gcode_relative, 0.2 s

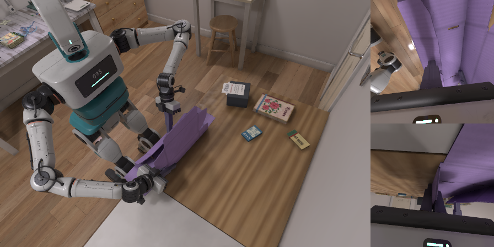R 549 -72 799, 3 82 -57, -100 7 5, 3. L 435 63 827, 18 -37 -91, 96 -14 24, 0. Base. Camera 923 -352 1728, -40 44 -81, 82 56 -10

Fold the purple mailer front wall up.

T1 G91 G1 X0.0 Y0.0 Z0.0 A0.0 B0.0 C0.0 S0.0
T2 G91 G1 X-15.9 Y1.5 Z14.5 A0.0 B-5.5 C1.0 S0.0
